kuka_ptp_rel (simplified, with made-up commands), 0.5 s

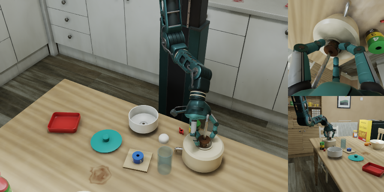R joints -53 11 85 -33 -55 -116, 399 365 109, 14 30 -94, -99 -5 -16, 50, tips 0 -41 153, 15 9 152, -36 21 153. Torso joints 766. Camera 1231 670 1009, -64 -44 -63, -56 83 -1

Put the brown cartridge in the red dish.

PTP_REL {A1 0.01, A2 0.03, A3 -0.05, A4 0.00, A5 0.01, A6 0.00}
GRIP(24.1)
SET_thumb({thumb_x 0.0, thumb_y 8.7, thumb_z -1.1})
SET_index({index_x -7.1, index_y -3.9, index_z -2.5})
SET_middle({middle_x 9.3, middle_y -5.2, middle_z -2.0})
